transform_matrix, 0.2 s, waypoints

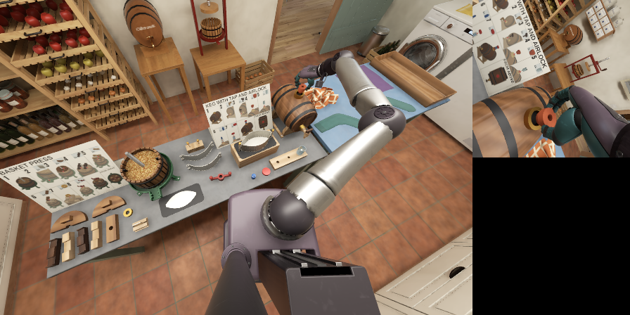R 729 -228 315, 22 -18 -96, 62 78 0, 32, tips 15 23 124, 23 69 125, 6 70 125, -11 43 56, -22 42 51. Base. Camera 6 150 913, 45 -1 -90, -2 -100 0
matrix: -0.750 0.624 0.221 0.729 0.598 0.781 -0.177 -0.228 -0.283 -0.001 -0.959 0.315; gripper: 0.032; thumb: 0.015 0.023 0.124; index: 0.023 0.069 0.125; middle: 0.006 0.070 0.125; ring: -0.011 0.043 0.056; little: -0.022 0.042 0.051
base: 0.000 0.000 0.000

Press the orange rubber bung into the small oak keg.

matrix: -0.748 0.625 0.223 0.730 0.598 0.781 -0.181 -0.230 -0.288 -0.002 -0.958 0.314; gripper: 0.017; thumb: 0.016 0.052 0.115; index: 0.022 0.054 0.121; middle: 0.005 0.056 0.120; little: -0.021 0.041 0.052
